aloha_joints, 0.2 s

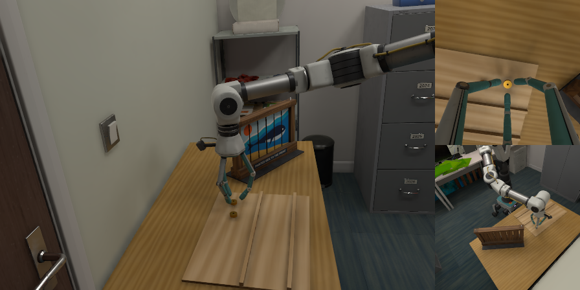R joints 68 41 -65 51 -110 84 -50, 674 -360 36, 0 0 -100, -55 -83 0, 34, tips 0 -23 199, 21 12 200, -20 12 199. Torso joints 316. Base. Camera 679 574 595, 3 -92 -38, -100 0 -8
[1.185, 0.714, -1.127, 0.887, -1.921, 1.460, -0.867, 0.20, 0.000, -0.023, 0.199, 0.021, 0.012, 0.200, -0.020, 0.012, 0.199, 0.316, 0.000, 0.000, 0.000]

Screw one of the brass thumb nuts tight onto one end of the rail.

[1.171, 0.706, -1.130, 0.869, -1.924, 1.437, -0.876, 0.20, 0.000, -0.023, 0.199, 0.021, 0.012, 0.199, -0.021, 0.012, 0.199, 0.316, 0.000, 0.000, 0.000]
